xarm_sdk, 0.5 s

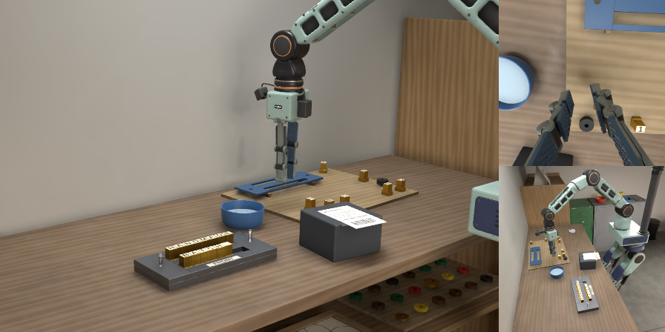R 594 126 899, 0 0 -100, 36 -93 0, 28. Base. Camera -522 1166 1298, 74 -62 -25, -64 -77 2
arm.set_servo_cartesian([593.6, 125.5, 898.6, -179.8, 0.0, 21.2])
arm.set_gripper_position(173)
base.move(0.0, 0.0, 0.0)

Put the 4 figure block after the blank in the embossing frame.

arm.set_servo_cartesian([667.8, -4.9, 898.2, -180.3, 0.1, -9.2])
base.move(-0.1, 0.1, 0.0)
